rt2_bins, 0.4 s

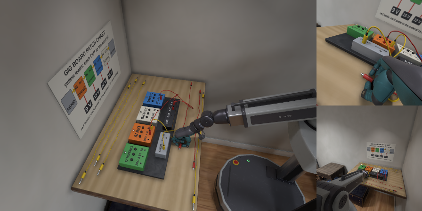R 621 165 6, -3 28 -96, 99 11 0, 5, tips 17 31 104, 18 66 105, 6 36 87, -8 32 78, -18 32 71. Base. Camera 541 708 902, 24 -65 -72, -94 -34 -1

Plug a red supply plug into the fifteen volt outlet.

0 128 128 128 128 128 128 229 128 126 128 128 130 128 128 128 128 128 128 128 128 128 128 128 128 128
